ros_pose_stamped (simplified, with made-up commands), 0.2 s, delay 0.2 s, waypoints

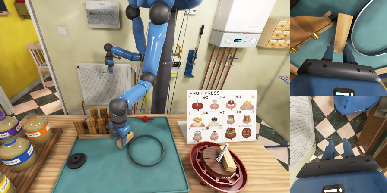R 285 -267 119, 0 0 -100, 0 100 0, 30. L 406 502 48, 0 0 -100, -50 87 0, 31. Base. Camera 507 968 617, -37 -76 -53, -91 41 5
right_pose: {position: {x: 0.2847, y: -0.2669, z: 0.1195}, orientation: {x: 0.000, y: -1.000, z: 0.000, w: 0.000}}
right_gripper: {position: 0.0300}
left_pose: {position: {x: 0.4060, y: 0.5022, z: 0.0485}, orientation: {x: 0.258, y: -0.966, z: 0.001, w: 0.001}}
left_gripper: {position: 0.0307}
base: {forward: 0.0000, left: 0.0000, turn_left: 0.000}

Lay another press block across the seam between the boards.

right_pose: {position: {x: 0.2846, y: -0.2670, z: 0.1195}, orientation: {x: 0.000, y: -1.000, z: 0.000, w: 0.000}}
left_pose: {position: {x: 0.3920, y: 0.5162, z: 0.0697}, orientation: {x: 0.258, y: -0.966, z: 0.001, w: 0.001}}
left_gripper: {position: 0.0000}
